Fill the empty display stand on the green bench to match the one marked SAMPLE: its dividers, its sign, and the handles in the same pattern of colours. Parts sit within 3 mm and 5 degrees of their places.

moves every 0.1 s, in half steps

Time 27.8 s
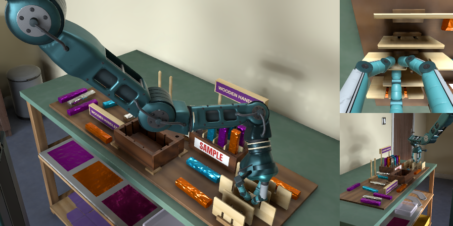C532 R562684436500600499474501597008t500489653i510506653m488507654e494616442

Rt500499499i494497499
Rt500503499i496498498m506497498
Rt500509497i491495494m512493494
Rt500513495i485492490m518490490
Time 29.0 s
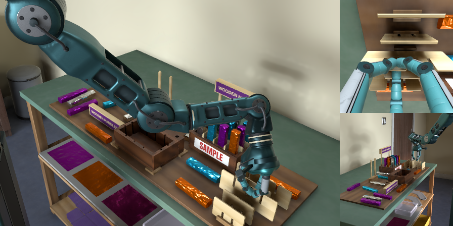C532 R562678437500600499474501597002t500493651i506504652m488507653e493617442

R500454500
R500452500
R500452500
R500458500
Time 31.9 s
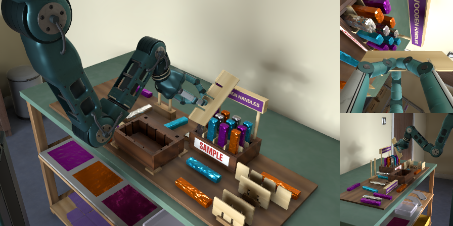C532 R525644501582558506555425463002t500493651i506503652m488507653e453635450

R404534543536548550500
R408534539530546555500
R413532532525546558500
R420532525519548558500
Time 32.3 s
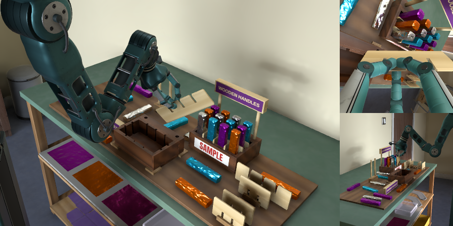C532 R506651508559581498559456432002t500493651i506503652m488507653e452635454

R428530520513550559500
R434526518510550557500
R441524517508546551500
R451526514503538544500
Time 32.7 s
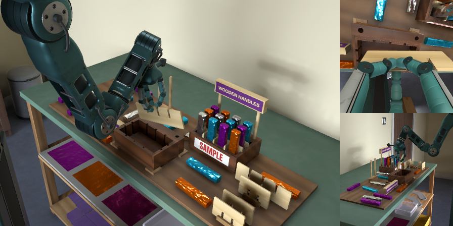C532 R488658513514599492539488409002t500493651i506503652m488507653e454634456

R469532508501526530500
R484538504502516516500
R494526501
hold
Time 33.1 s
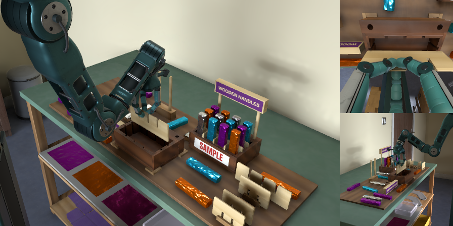C532 R483665514497600492527493404002t500493651i506503652m488507653e453634454

R500500500
hold
hold
R502502500498500500500
R502504500
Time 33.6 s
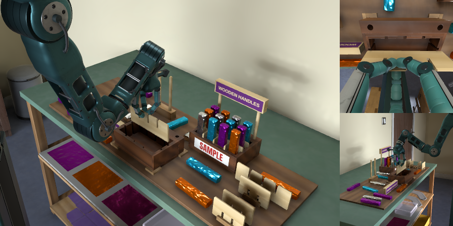C532 R483665514498600492527493404002t500493651i506503652m488507653e453634454

R502506502498498500500
R500508500
R500508500
R500508500
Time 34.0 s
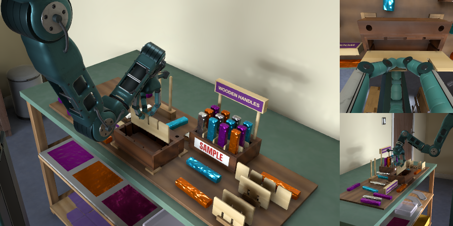C532 R483667514498600491528492404002t500493651i506503652m488507653e453634454

R498506502
R496506502
R496508502
R500510500
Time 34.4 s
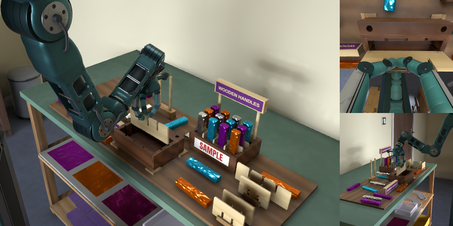C532 R482669515498600491528492404002t500493651i506503652m488507653e453635454

R502510498502500502500
R504508496502502504500
R504510496502500504500
R502510498504500502500
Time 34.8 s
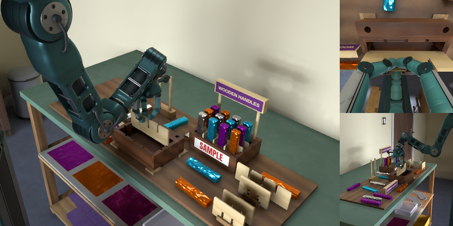C532 R483671514496600492528494404002t500493651i506503652m488507653e453635453

R502510498502500502500
R502510500
R500510500
R500510500
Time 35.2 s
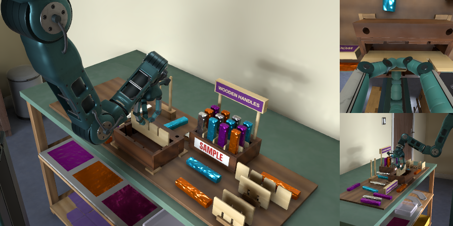C532 R483673514495600493528495404002t500493651i506503652m488507653e452635452

R500510500
R500508500
R500508500
R500510500
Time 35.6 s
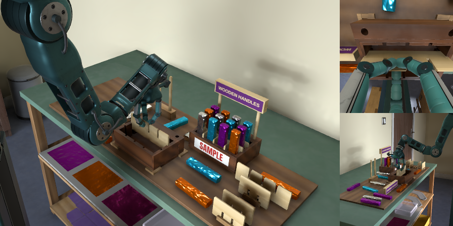C532 R483675514495600493528495404002t500493651i506503652m488507653e452635451

R500510500
R500510500
R500510500
R500510498
